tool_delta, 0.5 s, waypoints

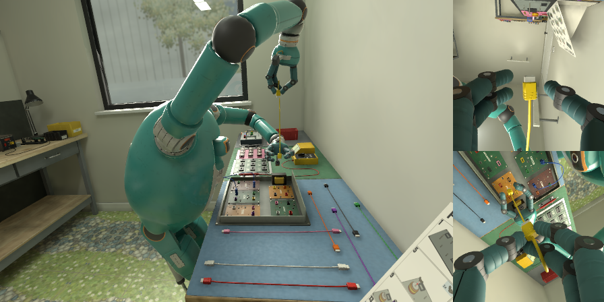R 181 54 878, -11 92 37, -82 -29 50, 0, tips 0 -10 144, 12 14 147, -12 1 143. L 183 313 924, -16 -1 -99, 99 1 -16, 35, tips 0 27 145, 12 -25 147, -12 -26 147. Base. Camera 501, -2 28 96, 100 8 0

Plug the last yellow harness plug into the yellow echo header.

R500500500500500500499t500508496i500489496m500499499 L500500498500500500501t500500500i500499499m500499500 B500500500
